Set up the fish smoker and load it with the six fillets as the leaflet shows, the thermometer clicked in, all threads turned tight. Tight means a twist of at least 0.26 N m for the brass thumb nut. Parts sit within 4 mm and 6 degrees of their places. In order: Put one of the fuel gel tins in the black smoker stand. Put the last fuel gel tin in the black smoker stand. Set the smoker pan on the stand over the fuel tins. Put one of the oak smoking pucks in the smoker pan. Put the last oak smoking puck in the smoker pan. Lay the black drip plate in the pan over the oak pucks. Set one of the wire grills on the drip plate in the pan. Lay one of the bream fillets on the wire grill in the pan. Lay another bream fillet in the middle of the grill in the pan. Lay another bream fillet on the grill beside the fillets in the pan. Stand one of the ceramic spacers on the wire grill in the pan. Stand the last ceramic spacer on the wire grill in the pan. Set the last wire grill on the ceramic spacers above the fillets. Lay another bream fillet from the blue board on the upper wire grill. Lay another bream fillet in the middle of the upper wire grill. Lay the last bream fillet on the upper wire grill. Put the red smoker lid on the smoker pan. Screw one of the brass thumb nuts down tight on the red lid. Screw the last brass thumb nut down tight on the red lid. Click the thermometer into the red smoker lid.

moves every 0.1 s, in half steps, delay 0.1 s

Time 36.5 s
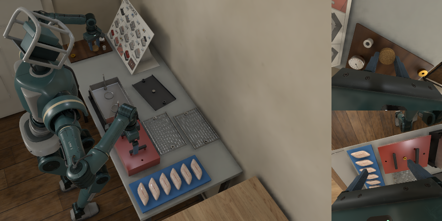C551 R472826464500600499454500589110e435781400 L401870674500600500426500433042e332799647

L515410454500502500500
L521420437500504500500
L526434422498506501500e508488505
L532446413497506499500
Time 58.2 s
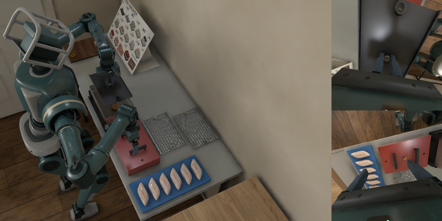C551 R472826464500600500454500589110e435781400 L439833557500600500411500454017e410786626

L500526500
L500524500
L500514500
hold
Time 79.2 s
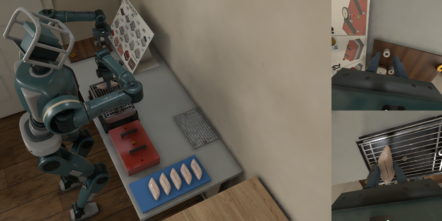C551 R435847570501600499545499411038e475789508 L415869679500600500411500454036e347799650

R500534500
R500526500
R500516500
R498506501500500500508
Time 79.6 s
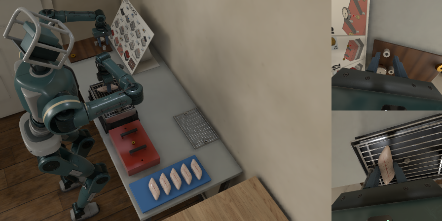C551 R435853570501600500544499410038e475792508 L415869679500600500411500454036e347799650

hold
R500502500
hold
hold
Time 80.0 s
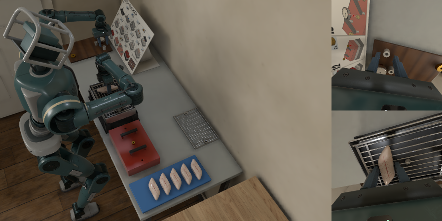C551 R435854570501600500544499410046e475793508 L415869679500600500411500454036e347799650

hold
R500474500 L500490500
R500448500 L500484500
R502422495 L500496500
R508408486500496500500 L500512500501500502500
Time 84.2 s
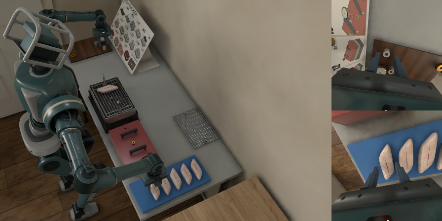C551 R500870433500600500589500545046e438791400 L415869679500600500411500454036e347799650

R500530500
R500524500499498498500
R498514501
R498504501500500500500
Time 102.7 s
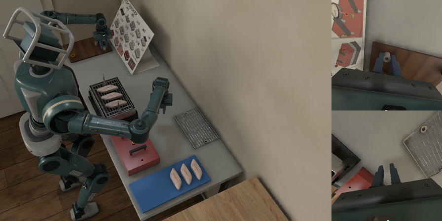C551 R509857532500600500600500503018e484799462 L415875679500600500411500454019e348801650

R568538487499462498500
R568538487499462498500
R564540489500464500500
R558540489500468500500
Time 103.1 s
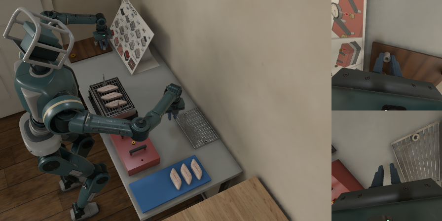C551 R524866529500600500595500531018e484803467 L415875679500600500411500454019e348801650

R542536493501476497500
R526530497501484497500
R512518498500492500500
hold
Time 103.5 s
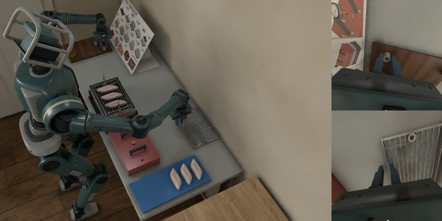C551 R533873528500600500589500546018e483806473 L415875679500600500411500454019e348801650

hold
hold
hold
L504486482
L511474460
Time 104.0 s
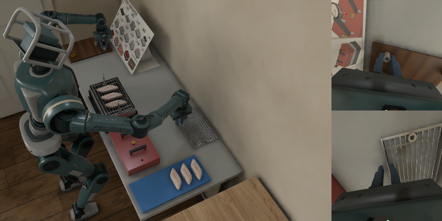C551 R533873528500600500589500546018e483806473 L415875678500600500411500454019e348801650

L519466435
L523464414
L524464405
L526468403
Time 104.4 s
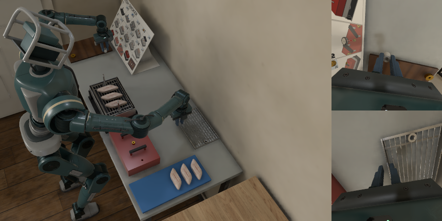C551 R533873528500600500589500546018e483806473 L419867663501600500411501454019e346799650

L525470401e516490503
L526470403
L526470403
L526470403
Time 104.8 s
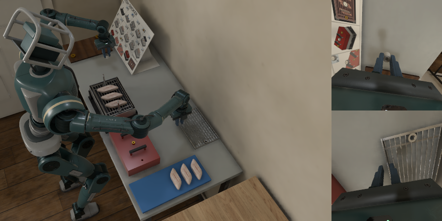C551 R533873528500600500589500546018e483807473 L425861641500600500411500454019e349798650

L527470400
L527470400
L525470401e562494494
L526470403e567488492
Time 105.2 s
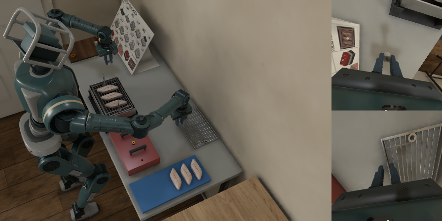C551 R533873528500600500589500546018e483806473 L430854619500600500411500455019e360798650

L526470403
L525470401
L525470401
L525470401
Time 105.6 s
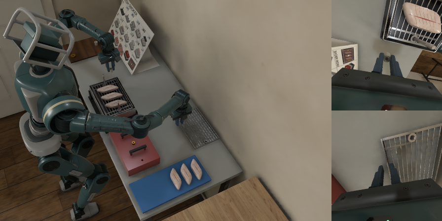C551 R533873528500600500589500546018e483806473 L436847598500600500411500455019e376796647

L526470403
Re500500500 L525470401e585482453
L525470401e584480445
L525470401e579478438
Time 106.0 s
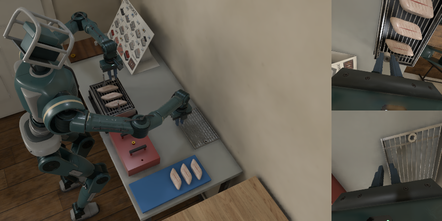C551 R533873528500600500589500546018e483806473 L441840576500600501411500454019e395793639

Re503494501 L526470403
L526470403
L525468401
R500502500 L524470404498500501500
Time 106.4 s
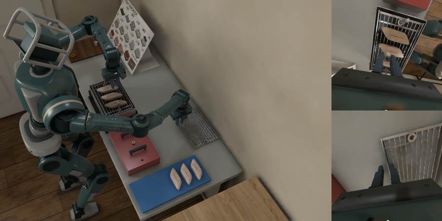C551 R533873528500600500589500546018e483805473 L446834554500600501411500454019e412788624

L523472408
L520474418
L515480437
L510488458
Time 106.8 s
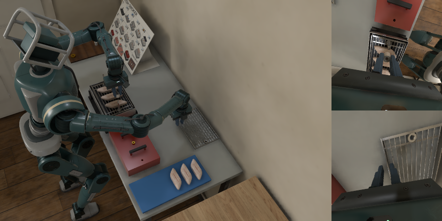C551 R533873528500600500589500546018e483805473 L451828535499600501411499454019e423784606

L505494479
hold
hold
hold
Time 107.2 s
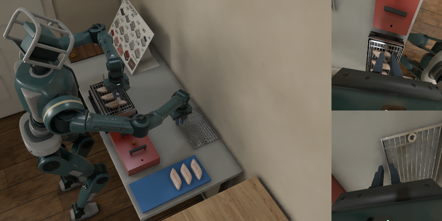C551 R533873528500600500589500546018e483805473 L452827531499600500411500454019e426783601

L500510504
L497520510
L496524512
L495524510
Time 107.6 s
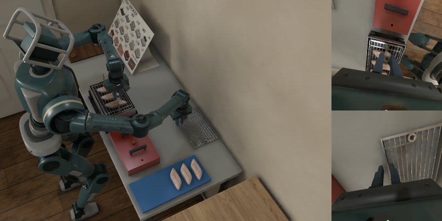C551 R533873528500600500589500546018e483805473 L452829532499600500411500454019e425784602

L498524505
L501522502
L501520502
L500520500
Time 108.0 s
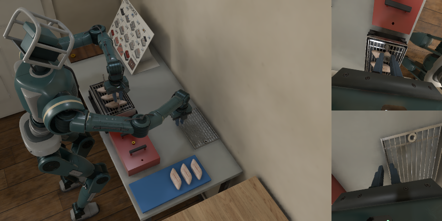C551 R533873528500600500589500546018e483805473 L451834533499600500411499454019e425787604

L500520500
L500518500
L500510500
L500504500
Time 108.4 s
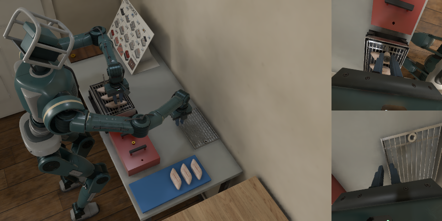C551 R533873528500600500589500546018e483805473 L451838534499600500411499454019e425789604

hold
hold
L500516500
L500532500e501508497
L500544500
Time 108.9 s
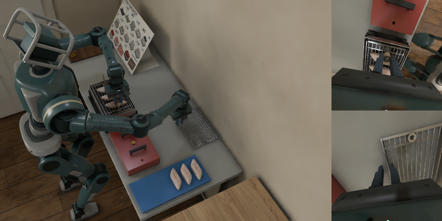C551 R533873528500600500589500546018e483805473 L451841534499600500411499454019e425790604

L500548500
L500542500
L500530500502500499500
L500516500
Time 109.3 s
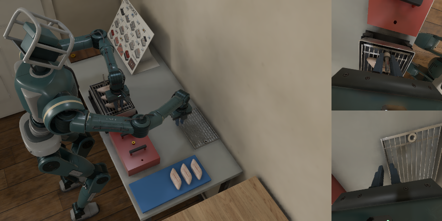C551 R533873528500600500589500546018e483806473 L451850534499600500411499454018e425795604

L500506500500500500511
hold
L500504500
hold
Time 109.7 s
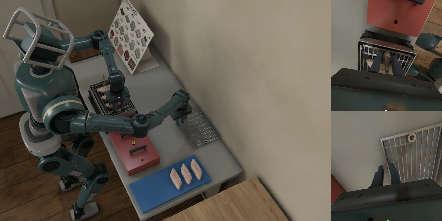C551 R533873528500600500589500546018e483806473 L451852534499600501411500455029e425796604

hold
hold
R500490500 L501472502
R500484500 L498444507500498500500
R500494500 L490426525500494500500
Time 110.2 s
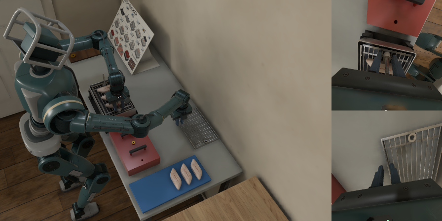C551 R533873528500600500589500546018e483805473 L451850534500600501411500454029e425795604

R500512500 L483422551500488500507
L476436577500482500500
L470458592500480500500e447476582
R500500500 L468478602500478500500
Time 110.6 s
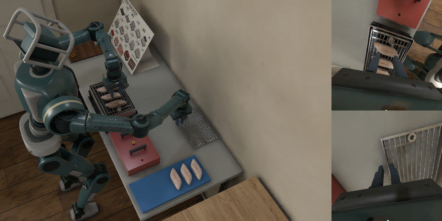C551 R533873528500600500589500546018e483806473 L448834544500600501415500447036e420787613

R500502500 L466492604500478500500
L465500605501478502500
L466506604501478502500
L466510604500478500500
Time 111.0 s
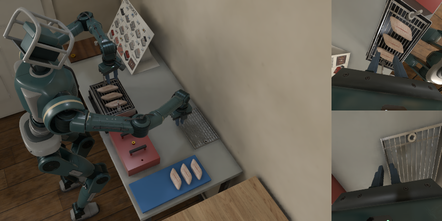C551 R533873528500600500589500546018e483805473 L440831567500600500425500433036e404787632

L465510605500478500500
L465510605501478502500e399506551
L466510604501476502500e401502539
L466510604502476499500
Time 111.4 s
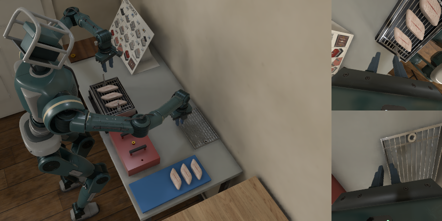C551 R533873528500600500589500546018e483805473 L433833590500600500438500422036e382789645

L465512605502478499500
L466510604501478502500
L466510604501478502500
L466510604502478499500
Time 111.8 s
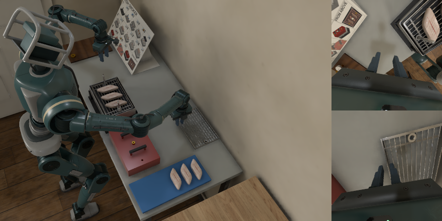C551 R533873528500600500589500546018e483805473 L425836613500600500453500412036e361791650

L466508604502478499500
L465510605500478500500
L465510605500476500500
L466510604500476500500
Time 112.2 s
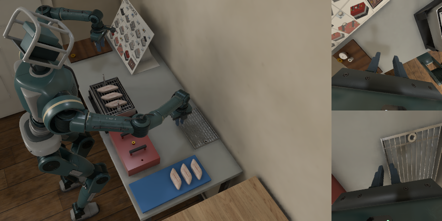C551 R533873528500600500589500546018e483805473 L418838636500600500468500405036e344793650

L466510603501478502500
L466510603503478501500
L466512604502478499500
L466520603500478500500
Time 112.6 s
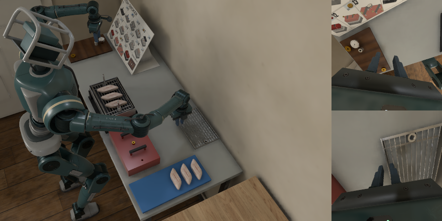C551 R533873528500600500589500546018e483805473 L410840659500600500486500401036e336793649

L466528598500478500500
L470546590502480499500
L474564580503482501500
L484580555503488501500e514508503
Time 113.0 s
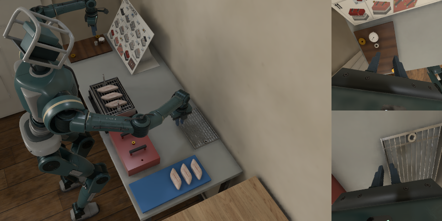C551 R533873528500600500589500546018e483805473 L403847681501600499502499400036e335794648

L492586531502494499500e512508504
L497572514
L500550504
L502524499
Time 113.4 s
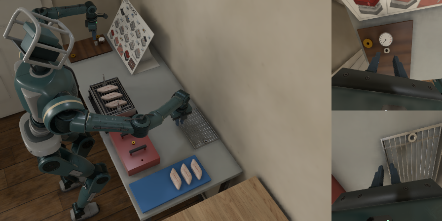C551 R533874528500600500589500546018e483806473 L400864690500600500508500400036e338797649

hold
hold
hold
L500500500
L500510500
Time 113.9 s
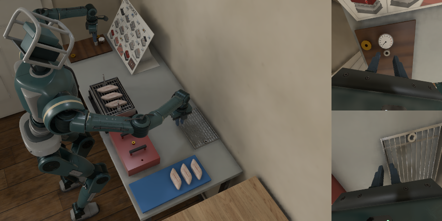C551 R533873528500600500589500546018e483805473 L401867689500600500508500400036e339797649

L500528500
L500538500
L500538500
L500528500
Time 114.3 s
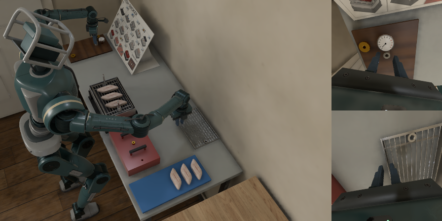C551 R533873528500600500589500546018e483805473 L401872689500600500508500400036e340798649

hold
hold
L500500500500500500479
hold
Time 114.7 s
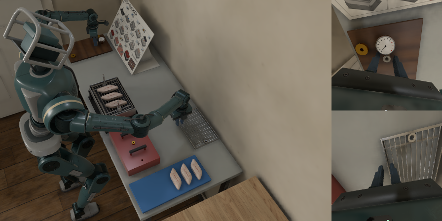C551 R533873528500600500589500546018e483805473 L401875689500600500508500400036e340799649

hold
hold
hold
hold
L500476500500500500495
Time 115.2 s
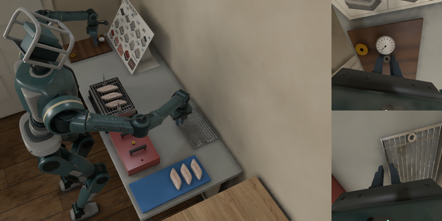C551 R533873528500600500589500546018e483805473 L401876689500600500508500400018e340799649

L501448497
L504424488500502500500
L505410474500508500500
L511410455500514500500
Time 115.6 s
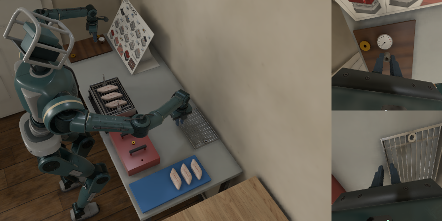C551 R533873528500600500589500546018e483805473 L401865688501600500508500400018e338797649

L515420439498518501500
L521436424498522501500
L522448415498526501500
L523458408498528501500
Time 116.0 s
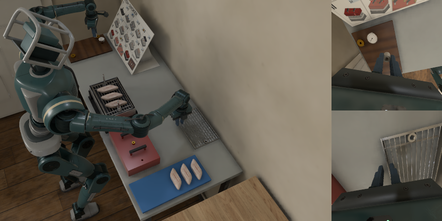C551 R533873528500600500589500546018e483805473 L404848676501600500494500400018e334794648

L526466405500530500500
L527474402500530500500e515492505
L527480400498530501500e522492507
L526484398498530501500e529496508
